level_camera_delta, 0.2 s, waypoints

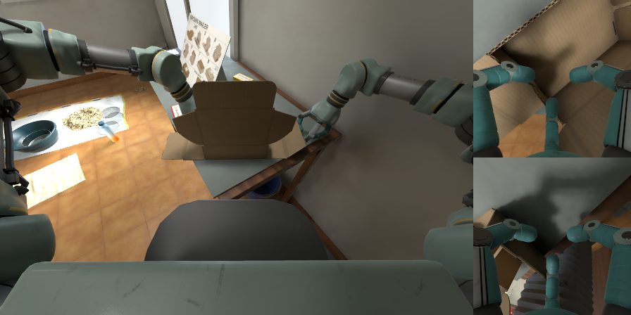R 268 450 431, -31 95 -8, 50 9 -86, 42, tips 0 -29 133, 25 15 132, -24 15 132. L -89 404 418, 41 91 0, 91 -41 -3, 47, tips 0 32 132, 28 -15 133, -27 -16 133. Base. Head 0 54. Camera 495, 0 81 59, 100 0 0

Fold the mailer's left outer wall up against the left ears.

R480489500500500500499t500500500i500500500m499499500 L500505500499500499502i500498501m500498501 B500500500 E499500
